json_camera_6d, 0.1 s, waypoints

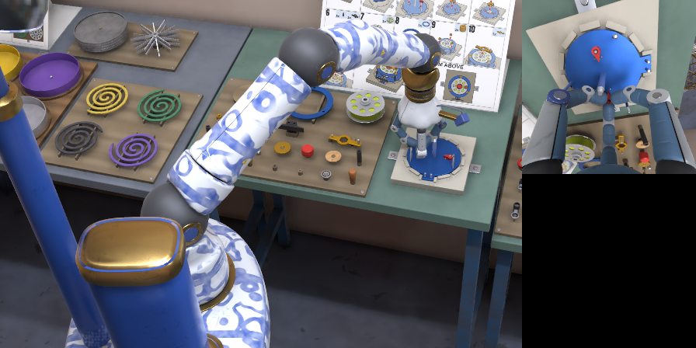R 330 -54 1812, 12 69 71, -88 41 -25, 6, tips 0 -11 132, 10 5 132, -10 5 132. Base. Camera 1317, -10 -69 -71
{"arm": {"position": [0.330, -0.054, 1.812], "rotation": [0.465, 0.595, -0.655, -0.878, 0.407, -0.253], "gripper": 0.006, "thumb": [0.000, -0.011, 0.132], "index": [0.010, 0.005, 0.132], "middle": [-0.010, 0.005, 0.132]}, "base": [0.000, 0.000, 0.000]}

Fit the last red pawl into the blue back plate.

{"arm": {"position": [0.330, -0.054, 1.814], "rotation": [0.522, 0.546, -0.655, -0.839, 0.467, -0.279], "gripper": 0.000, "thumb": [0.000, -0.008, 0.130], "index": [0.006, 0.003, 0.129], "middle": [-0.006, 0.004, 0.129]}, "base": [0.001, 0.000, 0.000]}
